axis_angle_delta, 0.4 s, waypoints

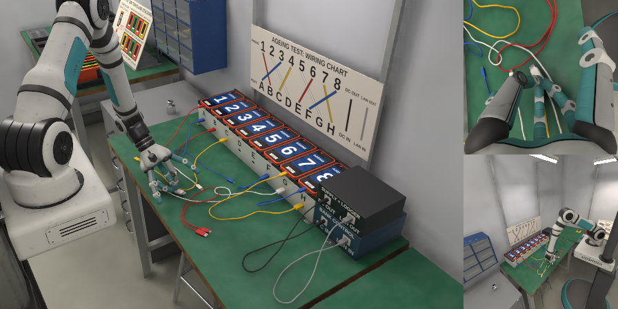R 414 182 22, 25 -59 -77, -30 70 -64, 0, tips 0 -7 144, 89 -29 145, 6 4 145, -8 5 144, -89 -29 145. Base. Camera 29 -805 861, 43 70 -57, 85 -53 -1

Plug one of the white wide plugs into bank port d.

position: 0.0 0.1 1.6; rotation: -0.88 -0.47 0.09 0.1; gripper: 0.0; thumb: 0.0 0.3 -0.2; index: 0.0 0.0 0.0; middle: -0.5 -0.1 -0.2; ring: 0.5 -0.1 -0.2; little: 0.0 0.0 0.0
base: 0.0 0.0 0.0
